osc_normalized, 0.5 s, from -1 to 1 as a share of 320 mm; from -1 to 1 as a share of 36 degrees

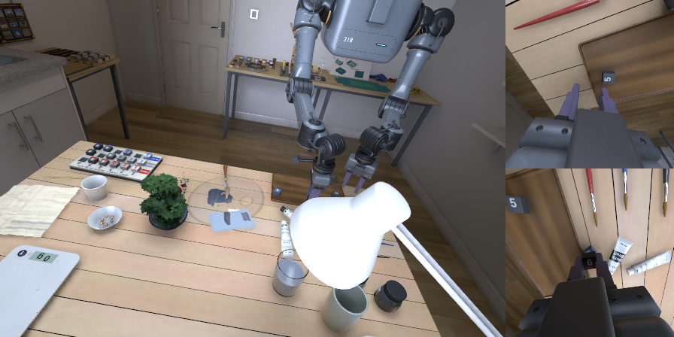R 570 -144 71, 1 2 -100, 100 -6 1, 24. L 467 19 71, 0 1 -100, -47 -88 -1, 38. Base. Camera 1199 -360 616, -80 -1 -59, -10 99 13

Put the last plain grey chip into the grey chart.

[0.000, -0.125, 0.002, -0.006, 0.001, -0.344, 0.99, -0.005, -0.114, 0.001, 0.002, -0.009, 0.229, 0.19, 0.000, 0.000, 0.000]
